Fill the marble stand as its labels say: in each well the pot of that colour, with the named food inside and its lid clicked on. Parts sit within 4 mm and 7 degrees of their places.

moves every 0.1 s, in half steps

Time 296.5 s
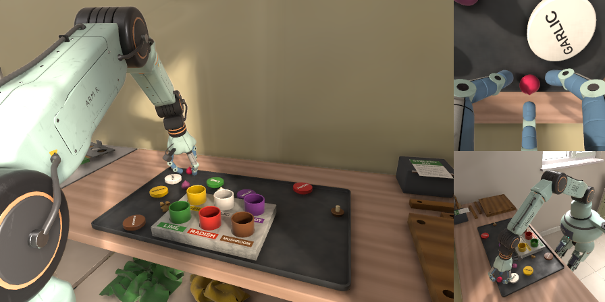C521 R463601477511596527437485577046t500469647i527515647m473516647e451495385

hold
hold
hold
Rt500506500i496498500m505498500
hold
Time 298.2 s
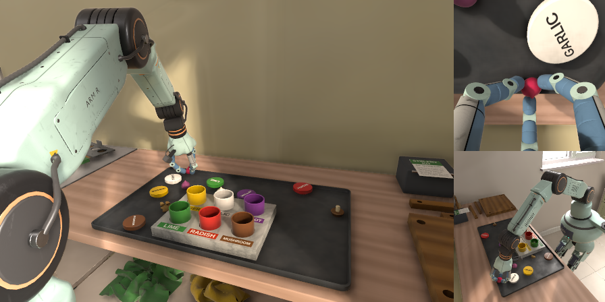C521 R463601477511596527437485577019t500485646i517510646m484509646e451495385

R506470478497502500500i493495496m507496497
R513460451494500500500t500505498
R522460426493500502500
R526464412492500503500
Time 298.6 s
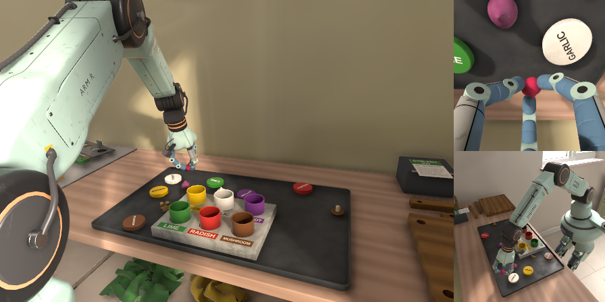C521 R465594467510596525438487577019t500485646i517510646m484509646e453485379

R528470403490500505500t500507497i491495496m509496496
R528474403489500504500i490494495m510495495
R528476403489500504500t500508496
R528476403489500504500i489494494
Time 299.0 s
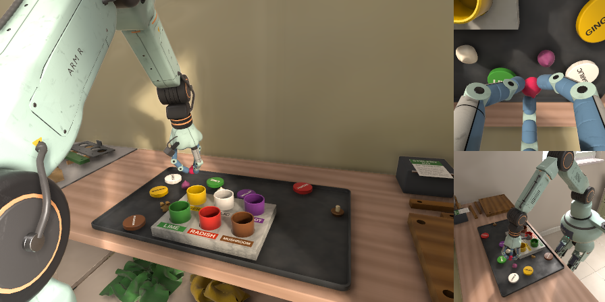C521 R471587446507598518438490578019t500485646i517510646m485509646e456471367

R528476400489500504500i489494495
R528476400489500504500t500507497
R528476400489500504500
R528476403489500504500
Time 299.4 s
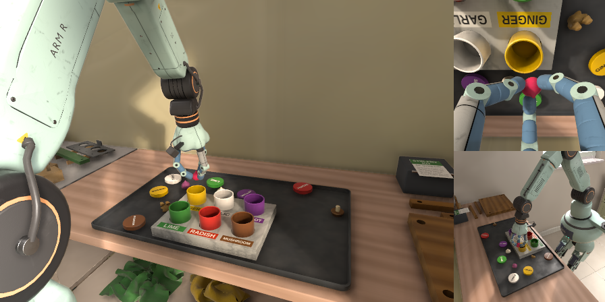C521 R477582424505599512438494578018t500485646i517510646m485509646e458460355

R530478401489500504500
R530482401489500504500
R528492403489500504500
R526506409490500502500
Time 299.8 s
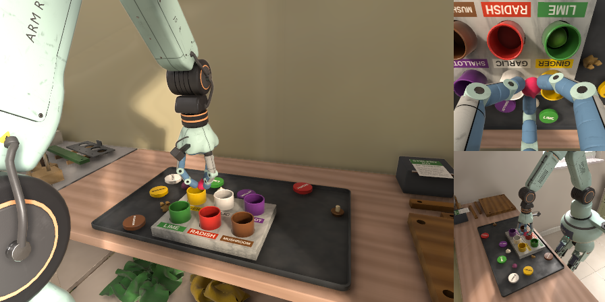C521 R483578403502600505438497579018t500485646i517510646m485509646e459453343

R521524430492500503500
R514542456493500502500
R507544482t500505498i492495496m507497497
R503530497
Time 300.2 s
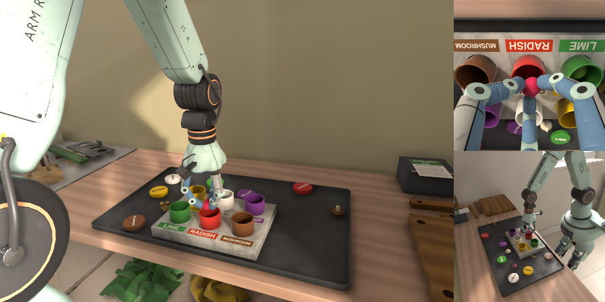C521 R486586392500600501438499579019t500485646i517510646m485509646e462454343

R500518500
hold
hold
hold
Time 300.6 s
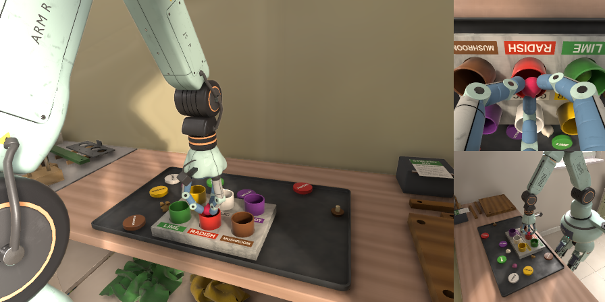C521 R486588392500600501438500579019t500485646i517509646m485509646e462455345

Rt500503499i496498498m503498499
Rt500500501i499500500m501500500
Rt500498500i502501500m498501500
Rt500496500i503502500m496502500
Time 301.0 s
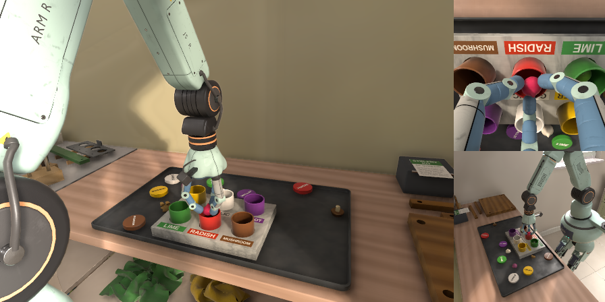C521 R486588392500600501438500579022t500483647i519510646m483510646e462455345

Rt500495499i504502499m496502499
Rt500494500i502501500m498501500
Rm499501500
hold
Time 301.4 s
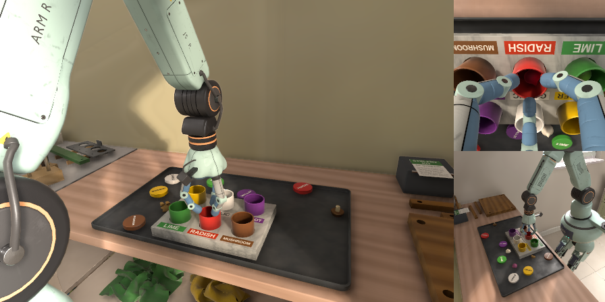C521 R486588392500600501438500579030t500477647i521512646m480512646e462455345

R506492500t500499500m499500500
R519478503499502502500
R547476507
R583486514500502500500
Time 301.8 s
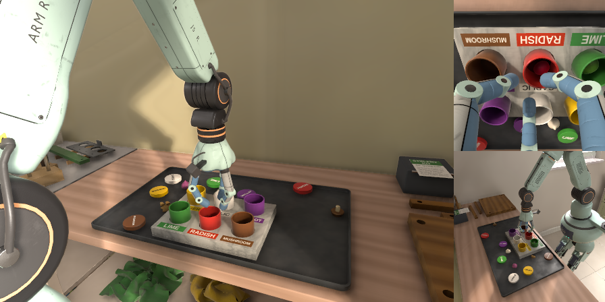C521 R493584393500600500439500579031t500477647i521512646m480512646e463455343

R608498519
R612506520500502500500
R613512519
R613514519500502497500
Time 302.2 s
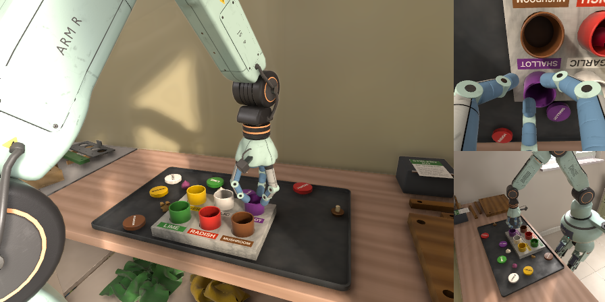C521 R517586397499600500440499580031t500477647i521512646m480512646e475461348

R613514519500502497500
R611512519
R612514517501502498500
R612514517501504498500
